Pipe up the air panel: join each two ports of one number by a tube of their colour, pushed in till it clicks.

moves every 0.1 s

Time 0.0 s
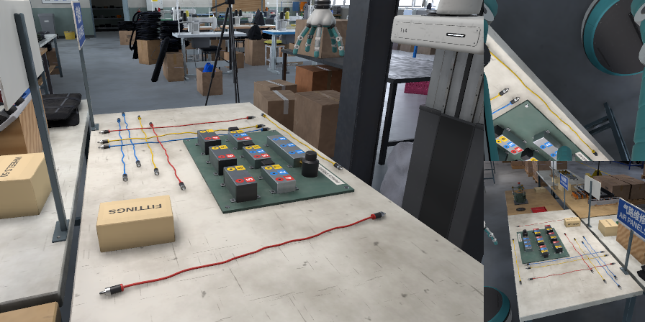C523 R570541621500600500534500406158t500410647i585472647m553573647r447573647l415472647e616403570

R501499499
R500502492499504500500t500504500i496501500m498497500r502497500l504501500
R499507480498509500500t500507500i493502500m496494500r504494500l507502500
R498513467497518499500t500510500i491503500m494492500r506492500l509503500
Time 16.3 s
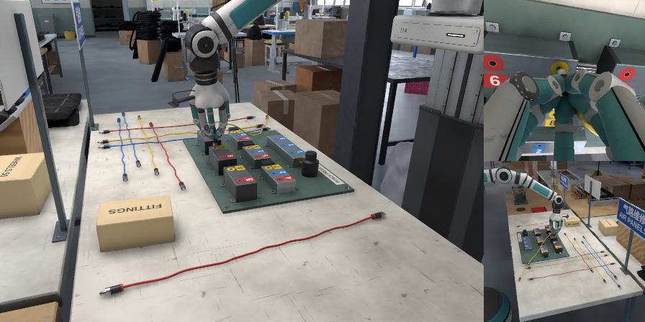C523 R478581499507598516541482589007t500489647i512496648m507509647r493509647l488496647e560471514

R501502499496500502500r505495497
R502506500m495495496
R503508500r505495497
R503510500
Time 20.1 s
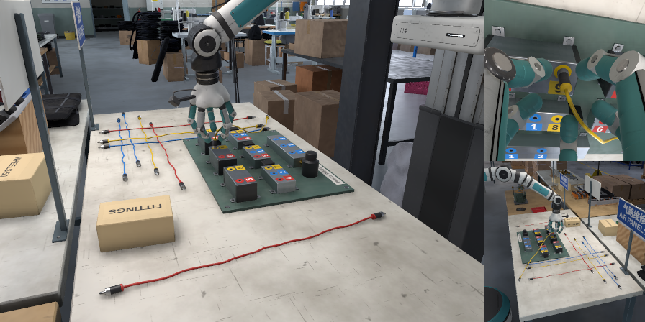C523 R478582498506599513542486590055t500468647i530490647m519533645r483532643l470490646e560469514

Rm503497502r494501504
Rt500498500r498496503
R501497501
R501494501i501500500r500498501
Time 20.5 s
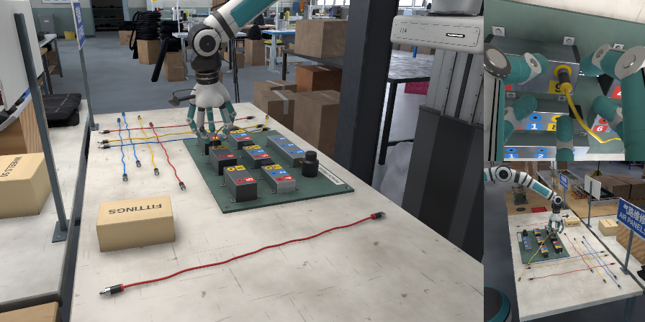C523 R478581498506599513542486590057t500464647i534489647m521530647r479530646l466489646e560468514

R501487502500498500500m500499500
R502478504500494499500
R507473514501487498500
R514476531503477496500
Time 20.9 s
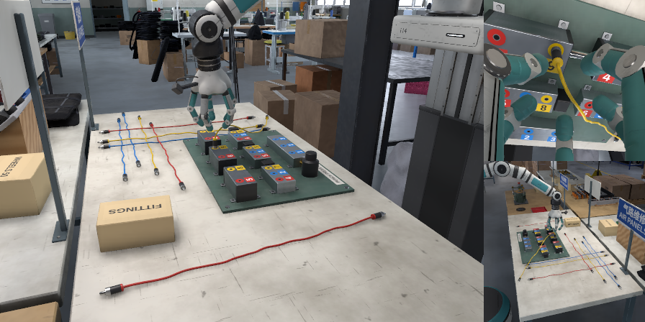C523 R480572503506599515527484595056t500464647i534489647m521529647r479529647l466489646e561460515

R518483542503470495500
R519492543503468494500
R518498541504468493500
R516500538504468492500
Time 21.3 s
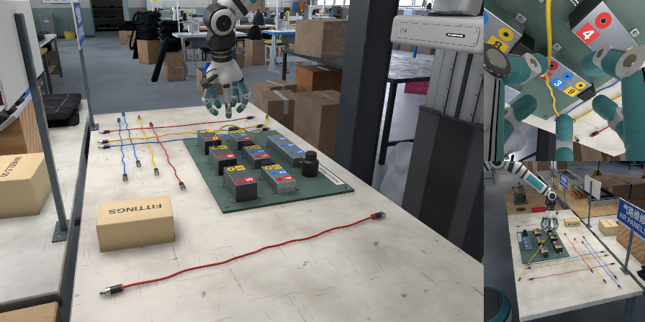C523 R487569522505597523477479595056t500464647i534489647m521529647r479529647l466489646e564447522

R515500536504468491500
R515500535504468490500
R515500534503468490500
R515500532503468490500
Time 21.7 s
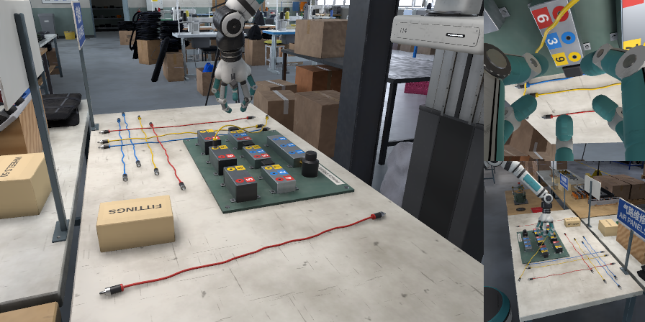C523 R493569537506595531432481571056t500464647i534489647m521529647r479529647l466489646e565442527

R514500532503468489500
R514500531504469488500
R514500531504469488500
R513500530503469487500
